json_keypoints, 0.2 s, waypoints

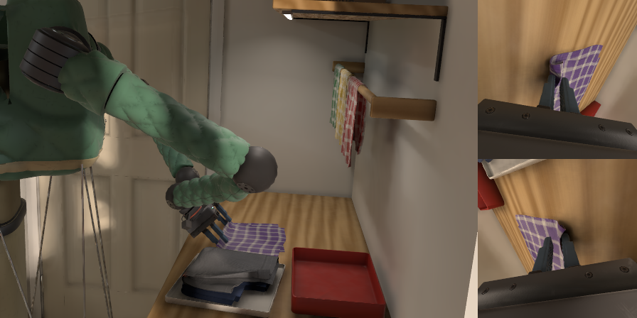R 551 89 822, 68 -19 -70, -68 18 -71, 17. L 598 281 826, 68 -19 -71, 68 -19 71, 10. Base. Camera 251 -1641 1529, 19 95 -23, 98 -18 5
{"right": {"points": [469.5, 112.2, 906.2, 563.9, 85.8, 834.7, 539.1, 92.6, 808.7]}, "left": {"points": [515.9, 303.5, 910.8, 607.9, 277.6, 836.6, 587.3, 283.4, 815.2]}, "base": [0.0, 0.0, 0.000]}

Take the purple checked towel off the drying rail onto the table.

{"right": {"points": [468.4, 112.4, 908.3, 565.5, 85.4, 839.5, 534.4, 93.7, 807.3]}, "left": {"points": [515.2, 304.0, 914.9, 611.8, 276.7, 845.6, 581.8, 285.1, 814.5]}}
